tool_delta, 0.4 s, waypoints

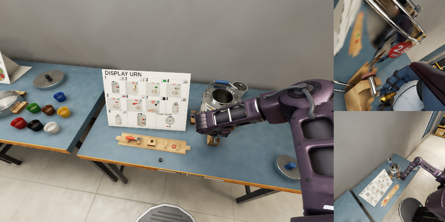R 227 581 330, 10 99 -1, 89 -9 44, 25, tips 13 19 104, 20 57 106, 5 56 105, -8 36 47, -19 35 43. Base. Camera 677, 0 78 63, 100 0 0

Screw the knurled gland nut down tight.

R502500500498503474507t500496500i500505500m500504500r500500500l500500500 B500500500
